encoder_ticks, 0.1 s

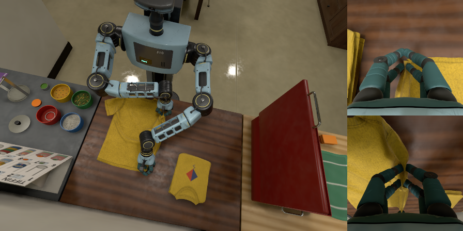R joints 82 -2 -87 101 77 -92 13, 324 117 891, 7 6 -100, 3 100 7, 0, tips 19 -9 131, 19 7 132, -19 2 130, -19 -13 130. L joints 89 16 -107 70 -118 61 -25, 659 86 843, 54 8 -84, -1 -100 -10, 0, tips 19 3 132, 19 -7 133, -19 -8 133, -19 8 132. Torso joints 639. Base. Camera 711 149 1783, -39 2 -92, -19 98 10
2978,2030,1061,3198,2930,999,2201,0,19,-9,131,19,7,132,-19,2,130,-19,-13,130,3061,2233,830,2848,702,2739,1760,0,19,3,132,19,-7,133,-19,-8,133,-19,8,132,639,0,0,2048

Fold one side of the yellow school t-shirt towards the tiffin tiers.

2991,2118,1079,3303,2941,988,2307,0,19,17,115,19,-33,101,-19,-31,104,-19,22,108,3068,2185,829,2818,703,2770,1762,0,19,-24,113,19,34,100,-19,32,102,-19,-30,103,639,0,0,2048
